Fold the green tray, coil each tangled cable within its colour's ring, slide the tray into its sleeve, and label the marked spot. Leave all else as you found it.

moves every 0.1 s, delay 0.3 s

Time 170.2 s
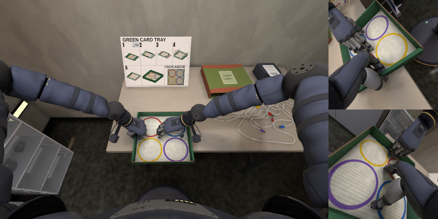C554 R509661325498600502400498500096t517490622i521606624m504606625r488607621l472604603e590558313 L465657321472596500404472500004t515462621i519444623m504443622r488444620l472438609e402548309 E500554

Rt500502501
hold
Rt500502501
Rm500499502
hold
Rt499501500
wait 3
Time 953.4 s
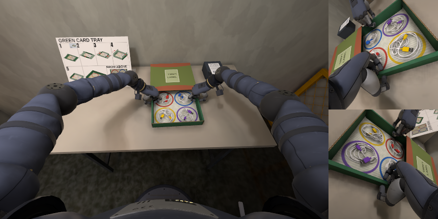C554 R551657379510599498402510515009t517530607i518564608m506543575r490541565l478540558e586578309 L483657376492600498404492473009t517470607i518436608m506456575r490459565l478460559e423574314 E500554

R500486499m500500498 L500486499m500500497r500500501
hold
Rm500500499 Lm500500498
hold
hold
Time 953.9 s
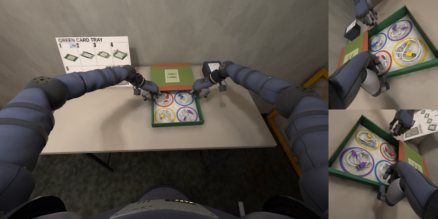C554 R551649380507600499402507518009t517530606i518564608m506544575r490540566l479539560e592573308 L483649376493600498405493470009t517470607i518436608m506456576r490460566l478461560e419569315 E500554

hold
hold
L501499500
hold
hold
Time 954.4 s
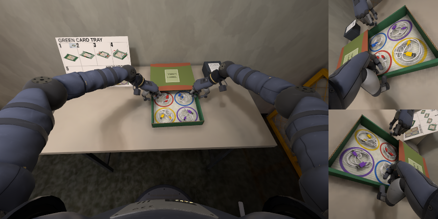C554 R551649379507600499402507518009t517530606i518564608m506544575r490540566l479539560e592573308 L483650376493600497405493470009t517470607i518436608m506456574r490460566l478461560e419569314 E500554

hold
R496498491500506501500t500505500i500495500 L499499509503497499500t500495500i501505500
R491496480500512502500 L499498518505495499500
R487495470501517503500i501495500 L499497522506493499500i500505500
R484494466502520505500i501494500e537483479 L499496522506493499500i500505500
R484495467502520506500 L498497521506494499500i500505500
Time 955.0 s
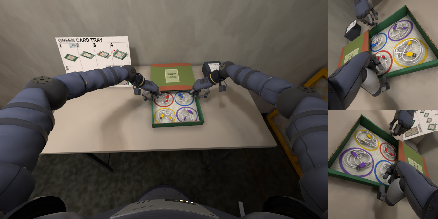C554 R550649378507600499403507522008t517531607i518563608m506544574r490540566l479539560e594572307 L483649377494600499405494469007t517469607i518437608m506456574r490460566l478461560e420569314 E500554

R484496471502518505500t500502500i500495500 L498497521506494499500t500499500i501506500
R486498477502515505500t500502500i500495499 L498498522506494499500t500497499i501506499
R489498482502512505500t500503500 L499497522506494499500e511500504
R491500484502510504500t500503500 L499497522506494499500t500497500
R492500485502510503500t500504500 L499496521506494499500t500496500
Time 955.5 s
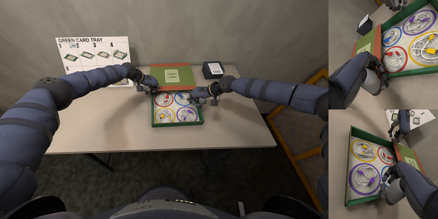C554 R541647361499600502416498555000t517536607i519554608m506544574r490540566l479539560e612563297 L482648391496599509410500456000t517464607i519446609m506456574r490460566l478461560e424571315 E500554

R491500484502511503500t500504500i500499500 L499499513
R489500483503512504500t500500499 Lt500495500
R488500482505514504500t501502498i501497498m500500499r500500499l500501499 Lt500498498i500503498m500500499r500500499l501500499
R488499480506517505500m500500497r500500498l501501498 Lt501498498m500500497r500500497l501500497
R485499478508519505500t501505498i501495498m500500497r500500497l501500497
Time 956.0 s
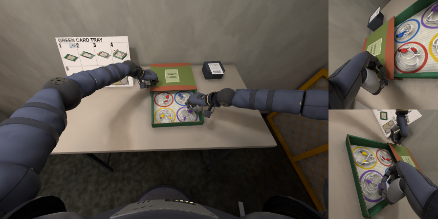C554 R536647354493600506427491568000t517540607i519552608m506544574r490540566l479539560e615564293 L482646400496598517414505449000t517461607i519448608m506456574r490460566l478461560e429572316 E500554

R483501476509521505500t500502499i500498499m500500497r500500497l500500497 Lm500500497r500500497
R480504476512523505500i500498499m500500497r500500497e487547479 L500504501m500500497r500499498l500499498
R480507477514524505500m500500497r500501498l500501498e478550480 L500507502t500498499r500499498
R479514478516525505500e468555479 L500509502m500500498r500499498
R482523481516525504500e460554478 L500509502l500500499
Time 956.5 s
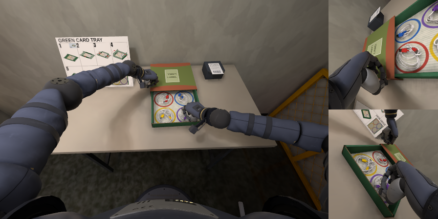C554 R529647343489597520453477585000t517540606i520551607m506544571r490540563l479539557e617585280 L482646400496598517414505449000t518460606i519449608m506456571r490460563l479461557e429572316 E500554

R488530492512519502500e463541484 L500509502
R494531503507512500500e472525491 L500508502
R498521506503506500500e485512497 L500506502t500499499
Ri500499499
Lt501497498i501503499
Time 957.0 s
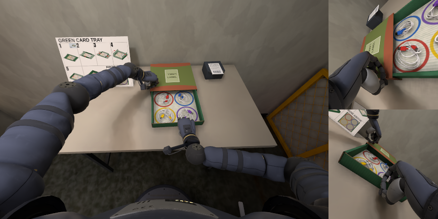C554 R520655335496588548493452588000t517539606i519551607m506544568r490541561l479540555e602611270 L482651401496598517414505449000t517460606i519449607m506456568r490459561l478460555e433576316 E500554

Lt501494497i501505497m500500499r500500499
R500500501501500499500 Lt501492496i501507496m500500497r500499498l501499498
R500500508507500500500 Lt501492496r500499497
R500500514513500500500 Lm500500497l501499498
R500500517516500500500 Li498505497m500499498r500499498l500499498
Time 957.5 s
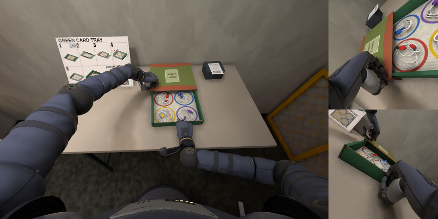C554 R520660336499587550498450586000t517540606i519551607m506544568r490541561l479540555e598614269 L482652402496598517414505449000t517460606i520450607m506456568r490459560l478460555e435577315 E500554

R499500518515500501500 Lm500499498r500499498
R498500523510500501500
R498500528505500500500e490498514 Lt502495497i498503498m500499498r499499498l500499498
R498500532503500500500e490496517 Lt501499499i498500500l500500499
R498500534502500500500 Li498500500m500500502r500501501l500501501
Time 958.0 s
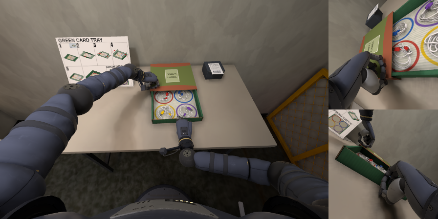C554 R520660345498573568498432573000t517540606i519551607m506544568r490541561l479540555e593616270 L482652402496598517414505449000t517459605i522451606m506455564r490457557l478458552e435577316 E500554

R498500533502500500500 Lt500499499i499500500m500501504r500501503l501501503
R499499531502500500500 Lt500499499m500501504r500501504l501501503
R499499531502500500500t501501499 Lm500501503l501501502
R498500533 Lr500501502
R498500533502500500500e485495517 Ll500500501
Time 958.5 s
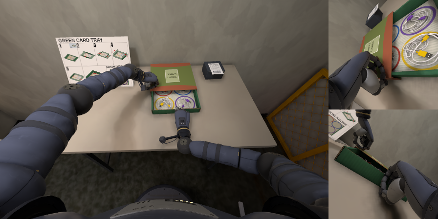C554 R519660362498569572498428569000t517540606i519551607m506544568r490541561l479540555e587615277 L482652402496598517414505449000t517461606i520449607m506455565r490458558l478459552e435577315 E500554

R498500531502500500500e485494517 Lm500500501
R498500531502500500500t500502499e483495516
R498500533502500500500e481495515
R498500532502500500500e479494515
R499500529
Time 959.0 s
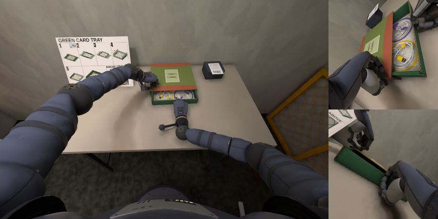C554 R518659377499567575498425567000t518539606i519551607m506544568r490541561l479540555e581613284 L482652402496598517414505449000t517461605i520449607m506456567r490459560l478460554e435577315 E500554

R499499517501500500500
R500499506
R500500500
hold
hold
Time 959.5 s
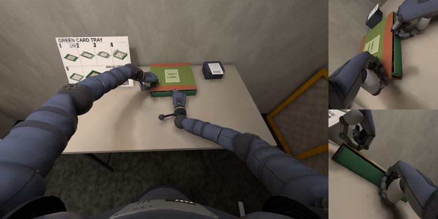C554 R517659392498564577498423564000t517539606i519551607m506544568r490541561l479540555e571610291 L482652402496598517414505449000t517461605i520449607m506456568r490459560l478460555e435577315 E500554

R500501502
R500502503501500500500
R500502504
R499502503501500500500
hold
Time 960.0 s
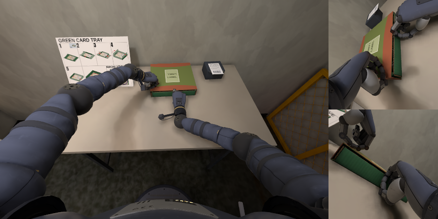C554 R517660393498564577499423564000t517539606i519551607m506544568r490541561l479540555e571610291 L482652402496598517414505449000t517461605i520449607m506456568r490459560l478460555e435577315 E500554

R500501501
hold
hold
R502496486499500500500
R503490473498500500500t500501500i500499500
R506484474498500500500t500501499
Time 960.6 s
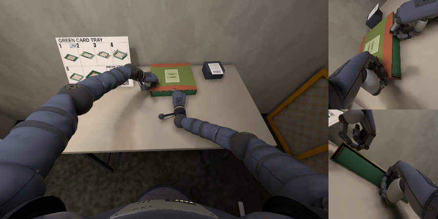C554 R517660394498563577499422563000t517540606i519551607m506544568r490541561l479540555e569610292 L482652402496598517414505449000t517461605i520449607m506456568r490459560l478460555e435577316 E500554

R508481482 L499498500500499501500
R510480489499500500500i501499499e525493496 L497490499500498500500t500498500
R512479491 L495480499501497500500
R515475492499500500500 L494475498501496500500
R519472493499500500500 L495474497500496500500
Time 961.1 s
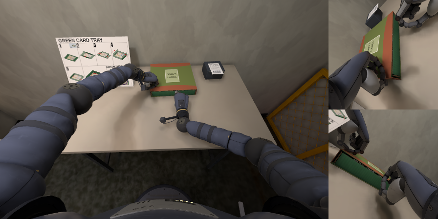C554 R520653383498565576499424565000t517539606i519551608m506544568r490541561l479540555e581611287 L482652402495598517414505449000t517461605i520449607m506456568r490459560l478460555e434576316 E500554

R523469496 L495474497500496500500i500502499
R524469499e528482498 L496476498500496500500e487475501
R515480500 L497486499e493484501
R505493500 L499495499e498495501
Le500500501
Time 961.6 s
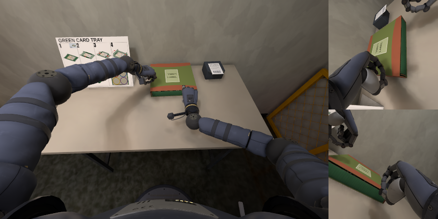C554 R531637380499567575499425566000t517539605i520551607m506544568r490541561l479540555e598604284 L479637400494598518419505442000t517461606i519449607m506456568r490459560l478460555e422563317 E500554

Rt501502500
hold
R500500499 B501500500
B509500500
B523500500
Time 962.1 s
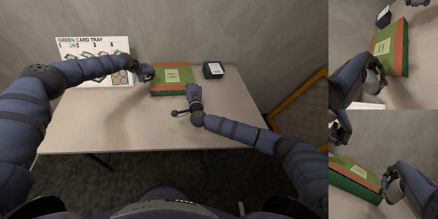C554 R532635380499567575499425567000t518540606i520551607m506544568r490541561l479540555e599602284 L479636400494598517419505442000t517461606i519449607m506456568r490459560l478460555e422561317 E500554

R500502503499500500500i500498499 B539500499
B549500498
B552500498
B547500499
B536500499
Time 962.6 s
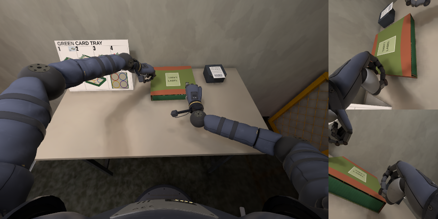C554 R532635380498567575499425567000t518540606i520551607m506544568r490541561l479540555e600602283 L479635401494598518419506442000t517461606i519449607m506456568r490459560l478460555e422561315 E500554

B521500499
hold
hold
hold
hold
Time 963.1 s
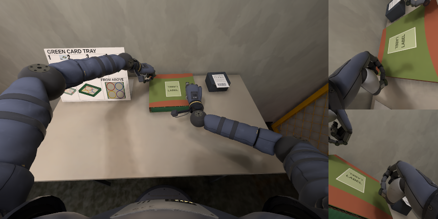C554 R532635379498567574499426567000t518540606i520551607m506544568r490541561l479540555e600602283 L479637400494598517419505442000t517461606i519449607m506456568r490459560l478460555e422561316 E500554

hold
hold
hold
hold
R500499499
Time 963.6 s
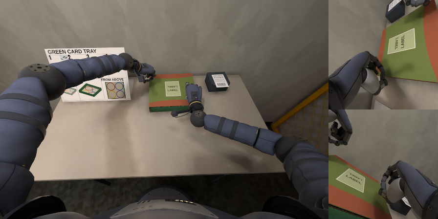C554 R532635380498567574499426567000t518540606i520551607m506544568r490541561l479540555e600602284 L479636400494598517419505442000t517461606i519449607m506456568r490459560l478460555e422561316 E500554

hold
Ri500499500
Rt500498503i499504506m500499504
Rt500485514i498521517m499500521
Rt498466518i499539518m499525548r500500502l500500501
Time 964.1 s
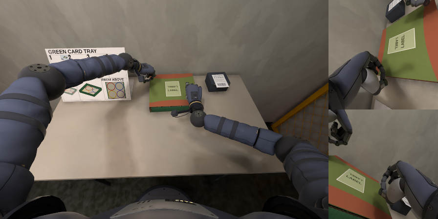C554 R532635380498567574499426567000t518540606i520551607m506544568r490541561l479540555e600602284 L479636400494598517419505442000t517461606i519449607m506456568r490459560l478460555e422561316 E500554

Rt498456513i504544509m500549549r500501503l500500502
Rt499467504i504529500m500553532r500501503
Rt499483499i505516498m501535510r500500502l500500502
R500500500t499492498m501518500r500500502l500500502
Rm501511499
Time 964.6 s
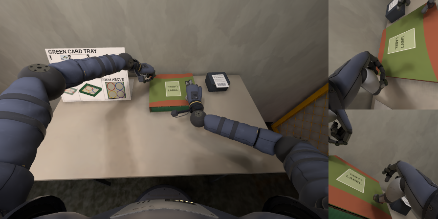C554 R532635380498567574499426567070t516500626i520596627m505576622r490541563l479540556e600602284 L479636400494598517419505442000t517461606i519449607m506456568r490459560l478460555e422561317 E500554

Rm500507500r500499501
Rl500499501 Lt502499500i500499501
Lt519490501i498485510m500503511r500500502l501501501
Lt537476496i498446512m498483545r499499530l501502513
Lt541462485i503420495m496433555r495464558l495488540
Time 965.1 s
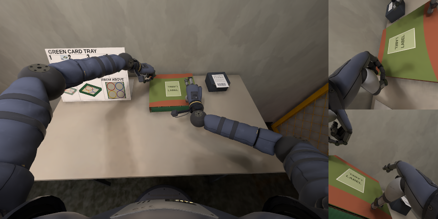C554 R532635380498567574499426567096t515488623i524604625m506606625r490540566l478540559e600602284 L479636400494598517419505442000t517461606i519449608m506456568r490459560l478460555e422561317 E500554

Rl501500500 Lt527455473i506433483m498391519r492410543l486447545
Lt501456470i509465482m500409488r494403508l480422519
Lt493472479i506489490l484435493
Lt491486491i503495494m501489490l495469485
Lt496496498i501496495m500497496r500492493l501491493
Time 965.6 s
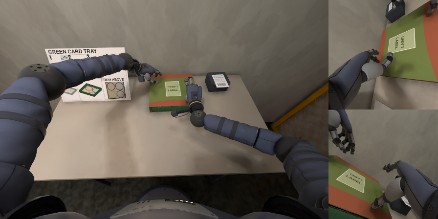C554 R532635380498567574499426567096t515488623i524604625m506606625r490540566l479539559e599602284 L479636400494598517419505442033t565417589i522366607m503371621r484399621l469430604e422561317 E500554

R506498499t500507502i500492501m500493500 Lt498498499r499495495l501494494
R519494497501500500500t500511502i500488501m500488500 Lt499500500m500499499r499496496
R530491496502500500500t500511501m500488500
R533491496502499500500t500510500i500496498m500488500 Li500501500r500499499
R534492498502499500500t500509499i500494499m500488500e524486488
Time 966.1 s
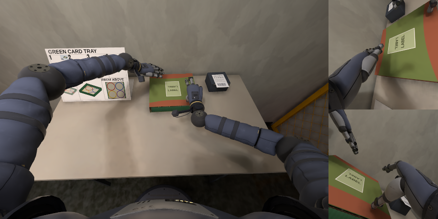C554 R534634379498567574499426567094t515491624i524599627m506602625r490540566l479539559e600602284 L479636400494598517419505442027t556396574i526359601m504347602r482357599l460379587e422561317 E500554

R535494499503499500500t500510500i500490500m500488500e523485488 Li501497496
R535496499t500511500i500489500m500488500e520486487
R534497499502500500500t500511500i500489500m500488500e518488486
R533498500502500501500t500510500i500489500m500488500e515490487 Li500496495
R533501501502499500500t500509500i500488500m500488500e514490488
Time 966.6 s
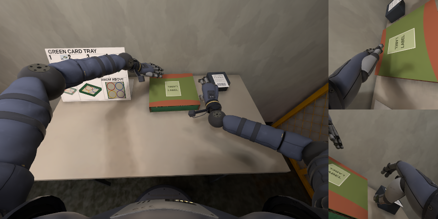C554 R554630378498563577498423563057t515510625i524583626m506580626r490540566l479539559e615594275 L479636400494598517419505442028t555396574i527360602m504346602r482355598l460378585e422561317 E500554

R534502502502499500500t500510500i500489500m500494500e512490489
R536503503502499500500t500510500i500494500m500496500e511491490
R537505504502500500500t500502499i500497499m500497499e509493491 Li500501500
R536507505502500500500t501506498i499495498m500495498r500500498l500500499e506496493 Li501497496
R533509506502499500500t500502500i500498500m500499500r499500500l500499500e503498496
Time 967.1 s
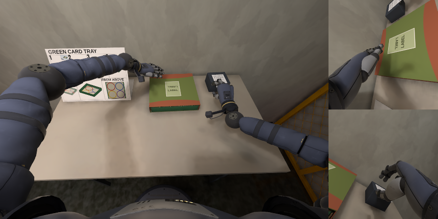C554 R572631379496561580497420560026t515525625i524566626m506566626r490540566l479539559e622589269 L479636400494598517419505442028t555396574i526359601m504346602r482355598l460378585e422561317 E500554

R529511507502499500500t500506499i500498500m500499500r499500500l500500499e500500499
R522513508502500500500t500508498i500497499m500498499r500501498l500500498
R513515509502500500500t500499500i500501500m500502500r500500501l500500501 Li500497496
R508518509t500496501 Li500501500
R504521510501500500500r500500502 Li500497496
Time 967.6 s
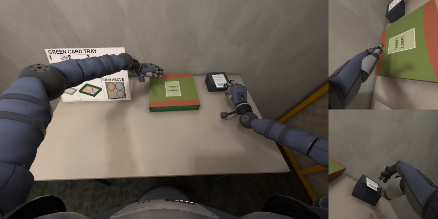C554 R588635382496558581496418558017t515531624i523563625m506563625r490540565l479539559e623588267 L479636400494598517419505442028t555396574i527359601m504346602r482355598l460378585e422561317 E500554

R503519509
R501510505
hold
hold
Li500501500
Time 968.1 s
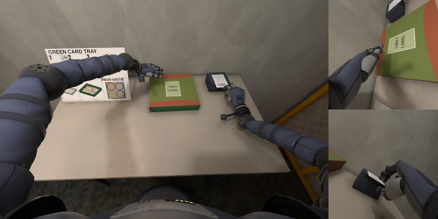C554 R591645387495556583496417556020t515529624i523564625m506565625r490540566l479539560e617593272 L479636400494598517419505442028t555396574i526359601m504346602r482355598l460378585e422561316 E500554

Li500497496
R500500503
R499500510
R498500516
R498500518 Li500501500
